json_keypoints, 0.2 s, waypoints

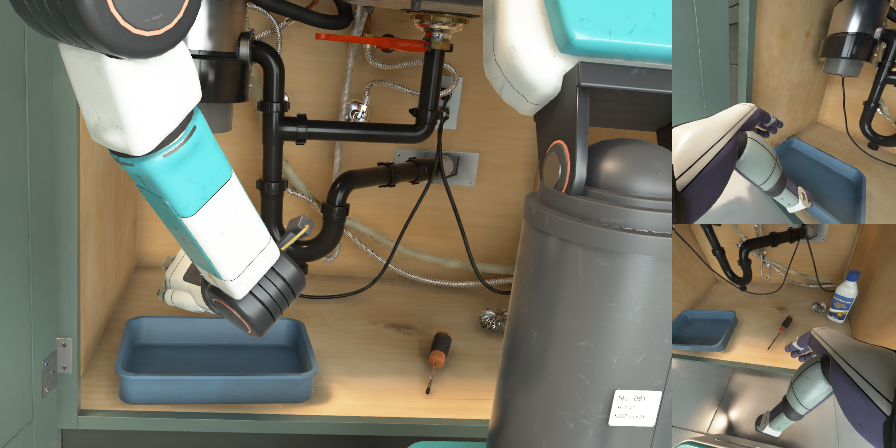R 238 -75 228, -10 61 -79, 96 -15 -24, 93, tips 15 -10 122, 21 103 119, 4 105 123, -13 105 119, -28 102 98. L 274 344 214, 76 -23 -60, -46 -85 -25, 93, tips 15 10 122, 21 -103 119, 4 -105 123, -13 -106 119, -28 -102 98. Camera -566 322 530, 96 -13 -26, -11 -99 9
{"right": {"points": [250.1, -148.8, 322.0, 183.9, -67.1, 241.1, 292.5, -83.9, 214.4], "thumb": [14.9, -9.7, 122.0], "index": [21.3, 103.4, 119.1], "middle": [3.9, 105.1, 122.9], "ring": [-12.5, 105.4, 119.5], "little": [-28.4, 101.5, 98.4]}, "left": {"points": [182.0, 371.8, 285.7, 247.9, 295.6, 199.4, 299.7, 392.1, 227.8], "thumb": [15.0, 9.7, 122.0], "index": [21.3, -103.4, 119.1], "middle": [4.0, -104.9, 122.9], "ring": [-12.6, -105.6, 119.4], "little": [-28.4, -101.5, 98.4]}}

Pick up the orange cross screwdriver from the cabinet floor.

{"right": {"points": [250.3, -148.8, 321.9, 184.0, -67.1, 241.1, 292.6, -83.9, 214.3]}, "left": {"points": [182.4, 371.8, 285.4, 248.2, 295.5, 199.1, 300.1, 391.9, 227.5]}}
